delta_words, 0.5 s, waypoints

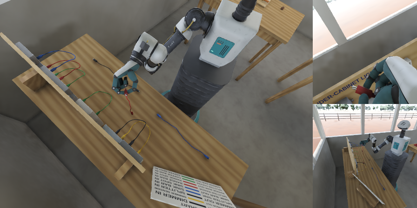R -64 557 264, 15 53 -83, -99 1 -17, 2, tips 18 34 106, 19 58 108, 7 45 63, -10 43 56, -22 42 51. Base. Camera 1009, 10 92 38, 99 -11 0

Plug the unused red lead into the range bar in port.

R right 1 near 1 tipaway 0 close 2t501503499i501495498m500500500r500500500l501499500 B501466488
